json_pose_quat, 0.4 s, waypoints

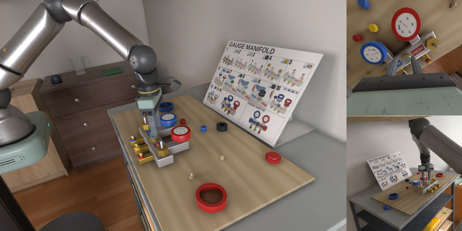R 511 -272 85, 1 -1 -100, -55 -83 0, 38. Camera 349 -864 439, 32 83 -46, 91 -41 -11
{"arm": {"position": [0.511, -0.272, 0.085], "rotation": [0.001, 0.957, -0.289, 0.007], "gripper": 0.038}}

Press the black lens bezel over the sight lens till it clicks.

{"arm": {"position": [0.607, -0.285, 0.101], "rotation": [0.015, 0.956, -0.288, 0.050], "gripper": 0.046}}
